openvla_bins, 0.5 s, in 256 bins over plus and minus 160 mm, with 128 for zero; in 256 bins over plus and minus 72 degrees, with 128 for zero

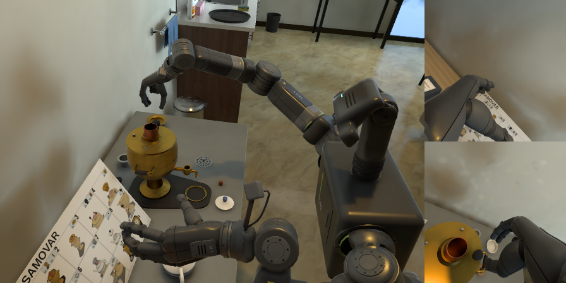R -202 -131 1097, -5 80 59, -92 -27 28, 39, tips 15 20 124, 24 73 125, 7 73 126, -10 40 66, -21 39 59. L -104 132 577, -65 -28 71, 75 -35 56, 96, tips 15 12 123, 21 -106 124, 4 -106 125, -13 -107 122, -28 -104 102. Base. Camera 921, 6 -80 -60

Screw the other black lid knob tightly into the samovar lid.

128 128 127 128 128 128 103 128 128 128 128 128 128 128 128 128 128 128 128 128 128 128 128 129 127 128 128 128 255 128 128 128 128 128 128 128 128 128 128 128 128 128 128 128 119 106 135
